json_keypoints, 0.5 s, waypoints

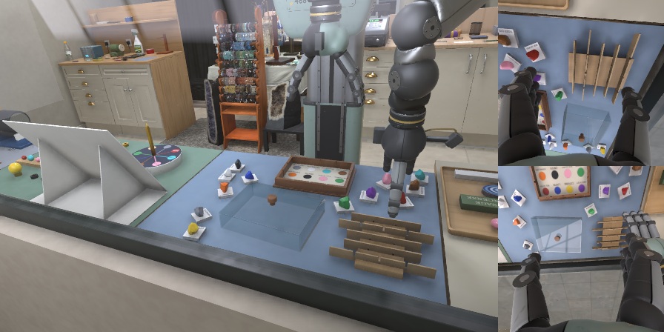R 477 93 1114, 0 0 -100, 0 100 0, 126, tips 0 -75 145, 23 74 147, 0 74 147, -23 74 147. L 522 256 937, -10 -1 -99, 99 0 -10, 126, tips 0 76 145, 23 -74 147, 0 -74 147, -23 -74 147. Base. Camera 1168 245 1310, -80 -40 -45, -41 91 -9
{"right": {"points": [477.0, 93.6, 1234.3, 476.8, 20.3, 1114.5, 476.8, 166.4, 1114.1], "thumb": [0.0, -75.3, 145.1], "index": [23.0, 73.6, 146.7], "middle": [0.0, 73.6, 146.7], "ring": [-23.0, 73.6, 146.7]}, "left": {"points": [534.5, 257.5, 1056.7, 594.6, 255.5, 929.8, 449.3, 256.2, 945.0], "thumb": [0.0, 75.7, 144.9], "index": [23.0, -74.1, 146.5], "middle": [0.0, -74.1, 146.5], "ring": [-23.0, -74.1, 146.5]}, "base": [0.0, 0.0, 0.000]}

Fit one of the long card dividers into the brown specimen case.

{"right": {"points": [476.5, 93.6, 1234.3, 476.7, 23.1, 1114.5, 476.8, 163.7, 1114.2], "thumb": [0.0, -68.7, 145.1], "index": [23.0, 67.0, 146.8], "middle": [0.0, 67.0, 146.8], "ring": [-23.0, 67.0, 146.8]}, "left": {"points": [533.6, 256.6, 1039.1, 591.3, 254.6, 912.4, 450.9, 255.3, 927.1], "thumb": [0.0, 69.0, 144.9], "index": [23.0, -67.3, 146.6], "middle": [0.0, -67.3, 146.6], "ring": [-23.0, -67.3, 146.6]}, "base": [-0.1, 0.0, 0.000]}
